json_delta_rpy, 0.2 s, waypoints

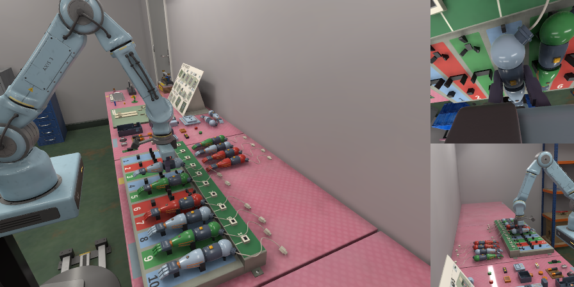R 476 -43 47, -3 -1 -100, 1 -100 1, 31. Base. Camera 360 -822 492, 33 84 -44, 92 -38 -3

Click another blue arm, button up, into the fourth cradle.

{"arm": {"position": {"x": 1.0, "y": 0.4, "z": -18.0}, "rotation": {"roll": 0.1, "pitch": 0.3, "yaw": 0.0}, "grip": 0.00}}
